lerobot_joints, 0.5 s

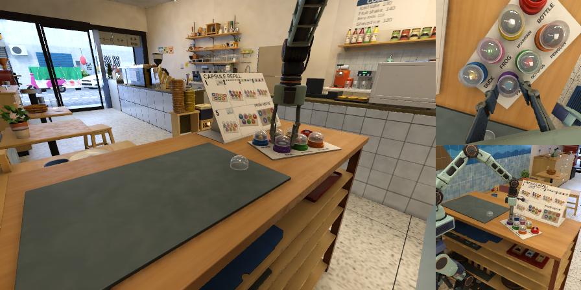R joints 19 41 -24 92 20 50 8, 470 -311 53, 0 0 -100, -85 -53 0, 52. Torso joints 345. Base. Camera 135 304 272, 69 -63 -35, -67 -74 1
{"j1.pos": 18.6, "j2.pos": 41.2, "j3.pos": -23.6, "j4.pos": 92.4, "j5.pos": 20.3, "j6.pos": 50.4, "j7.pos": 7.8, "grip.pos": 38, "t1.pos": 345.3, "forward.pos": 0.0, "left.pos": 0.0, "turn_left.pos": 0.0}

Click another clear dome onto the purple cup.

{"j1.pos": 18.5, "j2.pos": 40.8, "j3.pos": -23.8, "j4.pos": 92.4, "j5.pos": 20.1, "j6.pos": 50.9, "j7.pos": 7.9, "grip.pos": 44, "t1.pos": 345.3, "forward.pos": -0.1, "left.pos": 0.0, "turn_left.pos": 0.0}
